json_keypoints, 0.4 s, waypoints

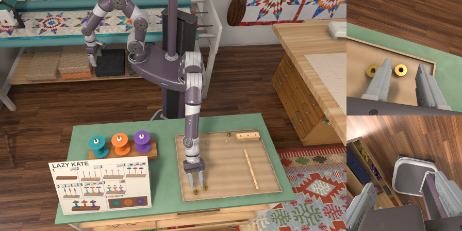R 205 -418 1031, 0 0 -100, -93 -38 0, 94. L 584 515 927, 52 47 -71, 68 -74 1, 38. Base. Camera 993 588 2021, -53 -28 -80, -50 87 2
{"right": {"points": [205.2, -417.1, 1150.7, 257.7, -396.0, 1030.5, 152.2, -439.1, 1030.9]}, "left": {"points": [521.7, 458.6, 1012.7, 604.1, 493.7, 927.8, 564.5, 536.7, 927.2]}, "base": [0.0, 0.0, 0.000]}

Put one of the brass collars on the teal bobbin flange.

{"right": {"points": [205.0, -416.9, 1150.9, 257.6, -395.8, 1030.7, 152.1, -438.8, 1031.0]}, "left": {"points": [537.3, 475.1, 961.5, 620.0, 509.9, 876.5, 579.9, 553.4, 875.9]}, "base": [0.1, 0.2, -0.001]}
